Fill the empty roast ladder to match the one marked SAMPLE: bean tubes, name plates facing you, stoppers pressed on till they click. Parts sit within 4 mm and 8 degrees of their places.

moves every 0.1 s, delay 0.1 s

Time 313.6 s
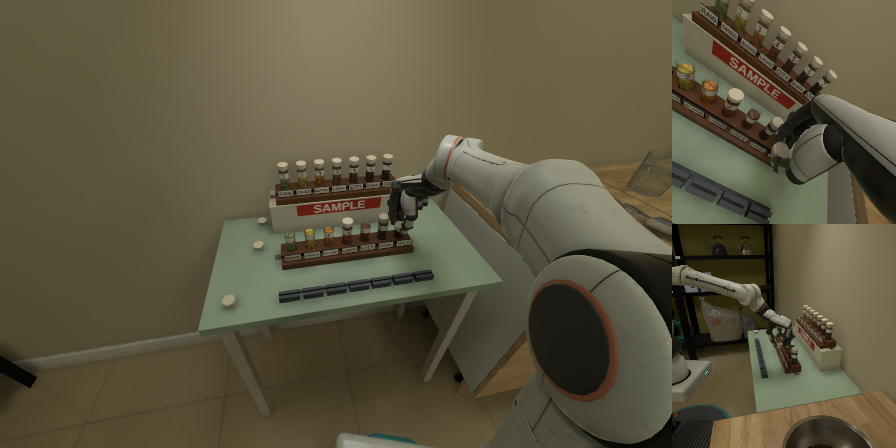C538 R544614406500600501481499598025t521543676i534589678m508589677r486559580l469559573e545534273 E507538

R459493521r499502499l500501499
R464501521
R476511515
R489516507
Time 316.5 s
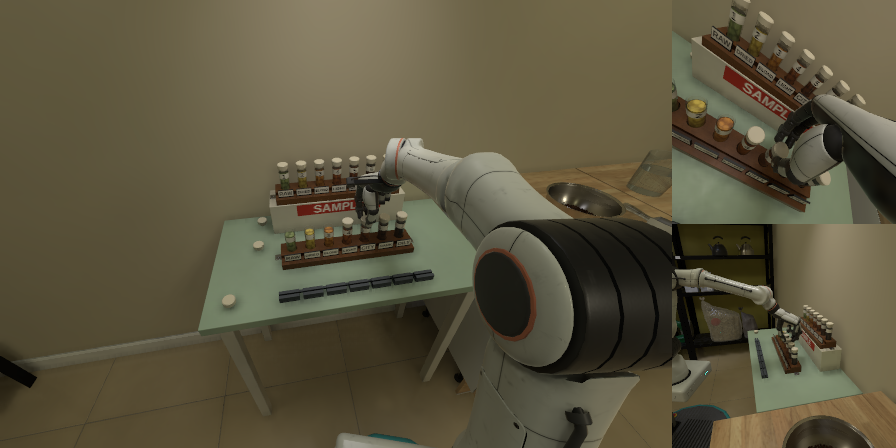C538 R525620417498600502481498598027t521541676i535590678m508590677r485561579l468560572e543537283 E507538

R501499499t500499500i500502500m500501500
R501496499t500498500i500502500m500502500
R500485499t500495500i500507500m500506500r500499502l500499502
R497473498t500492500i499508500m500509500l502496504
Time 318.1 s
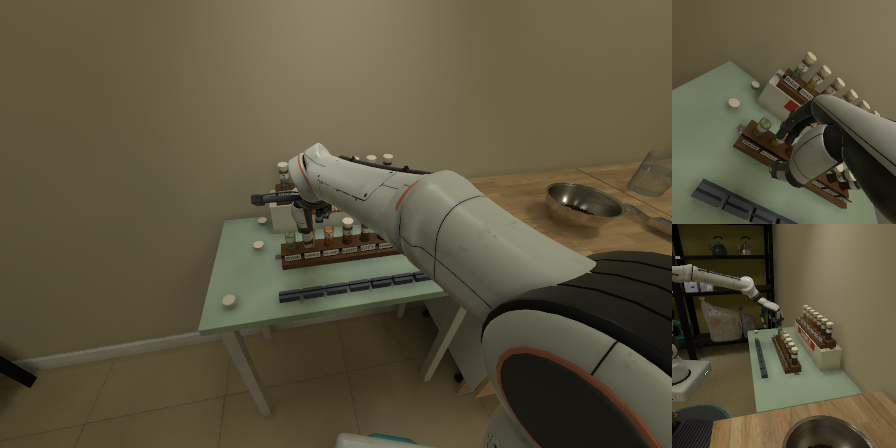C538 R476618389499600501481499598044t521533677i534599678m509599678r486557594l470556585e538534268 E507538

R461519472499500500500
R461519472
R460519472
R460519472
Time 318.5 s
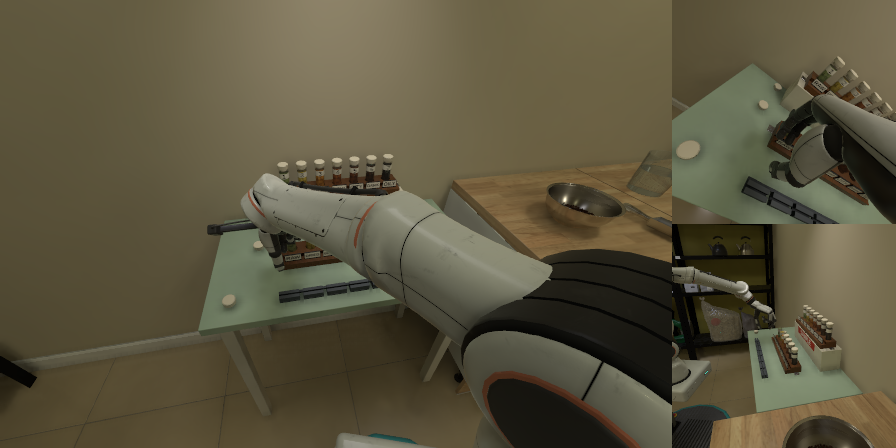C538 R458627377500600501482499598044t521533677i534599678m509599678r486557594l470556585e534534269 E507538

R461518473
R460519473
R460517475
R462515477499500500500
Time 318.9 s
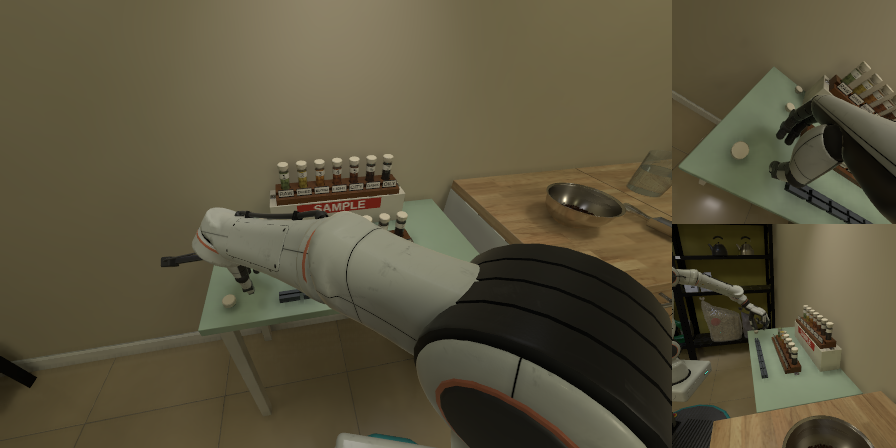C538 R440635365500600501482499598044t521533677i534599678m509599678r486557594l470556585e527536272 E507538

R469512482
R477509488
R488504494500499501500
hold
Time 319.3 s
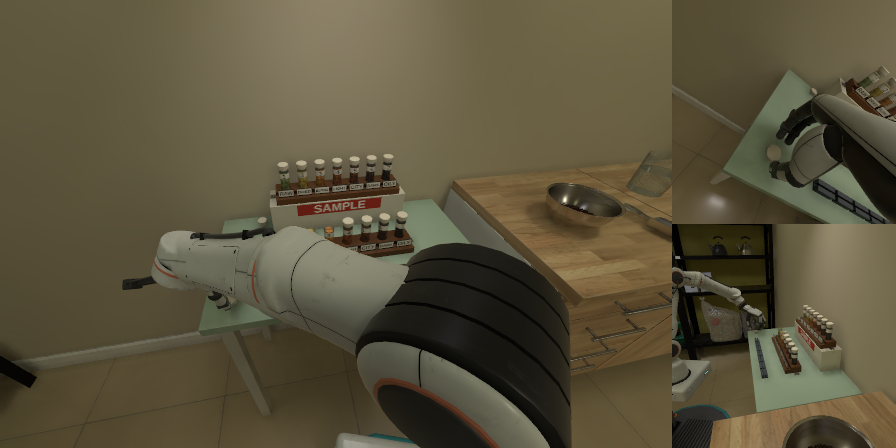C538 R429640359501600500481500598044t521533677i534599678m509599678r486557594l470556585e520538274 E507538

hold
hold
hold
hold
hold
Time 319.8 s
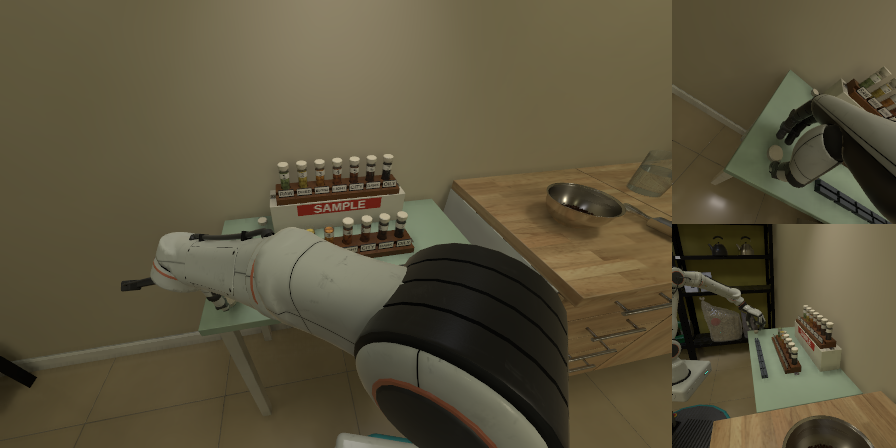C538 R429639359500600500481500598044t521533677i534599678m509599678r486557594l470556585e521538273 E507538

R501500500
hold
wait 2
R501507499t500506500i500495500m500494500
R501515499
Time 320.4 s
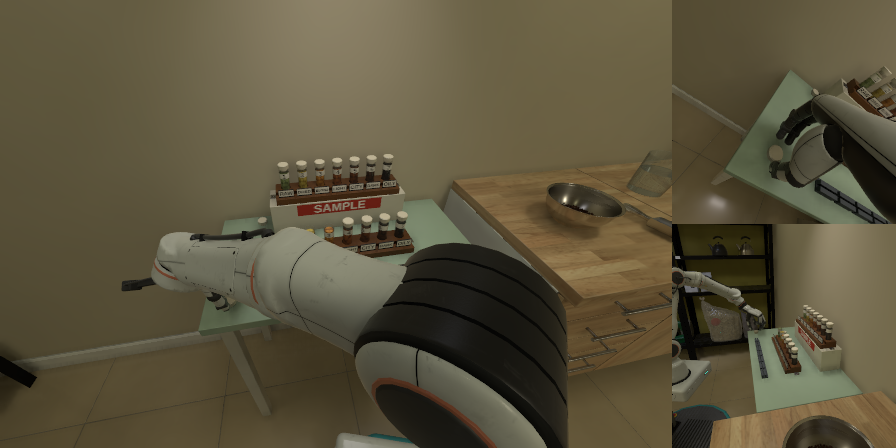C538 R429641359500600500481500598042t521534677i534598678m509598678r486557594l470556585e520538274 E507538

R501514500t500506500i500495500m500494500
R501506500t500505500i500495500m500494500
R501501500t500505500i500495500m500494500
Rt500505500i500495500m500498500
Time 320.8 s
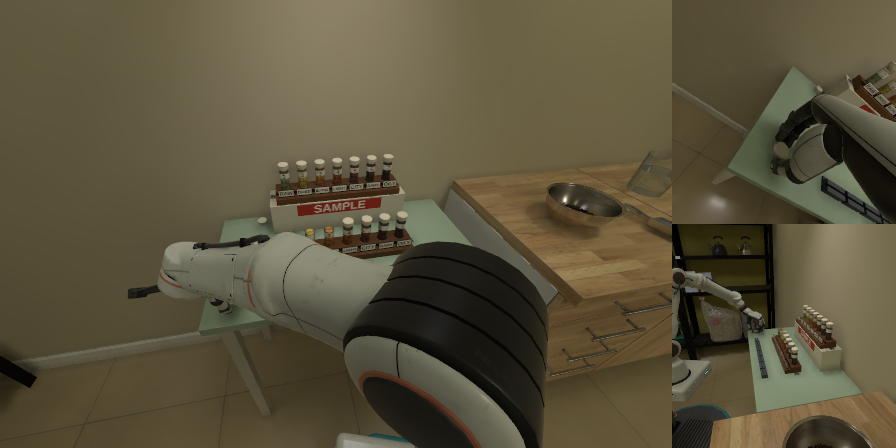C538 R429645359500600500481500598029t521541677i534591678m509591679r486557594l470556585e519538275 E507538

Rt500502499i500499500m500498499
Rt501513496i499495498m499493497r500500498l500500498
Rt502525492i498489496m499487495r500500496l501500496
R501497500t503534488i498485495m499483493r500500496
R503487501t503532489i498485495r500500496l501501496
